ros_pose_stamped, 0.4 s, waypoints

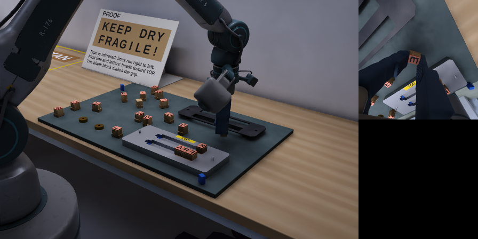R 553 -171 62, -1 0 -100, -80 -60 0, 20. Base. Camera -260 -699 523, 70 58 -41, 64 -77 1
pose: {position: {x: 0.5533, y: -0.1708, z: 0.0616}, orientation: {x: 0.895, y: -0.445, z: -0.003, w: 0.000}}
gripper: {position: 0.0203}
base: {forward: 0.0000, left: 0.0000, turn_left: 0.000}

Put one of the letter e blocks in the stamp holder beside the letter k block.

pose: {position: {x: 0.4722, y: -0.1514, z: 0.0836}, orientation: {x: 0.759, y: -0.651, z: -0.005, w: -0.002}}
gripper: {position: 0.0000}
